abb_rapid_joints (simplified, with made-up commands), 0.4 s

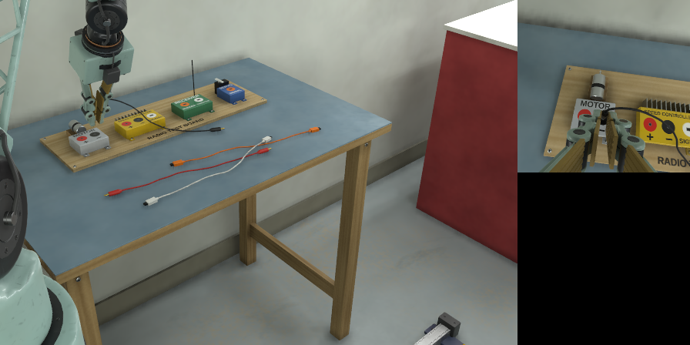R joints -48 44 113 78 17 -117, 511 670 102, 0 43 -90, 100 -1 0, 9. Torso joints 222. Camera -51 -632 783, 55 65 -53, 77 -64 0
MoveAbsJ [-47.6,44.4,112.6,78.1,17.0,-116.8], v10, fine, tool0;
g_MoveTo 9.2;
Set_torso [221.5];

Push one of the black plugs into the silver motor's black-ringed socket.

MoveAbsJ [-47.6,45.1,112.4,79.1,17.0,-118.0], v20, fine, tool0;
g_MoveTo 0.3;
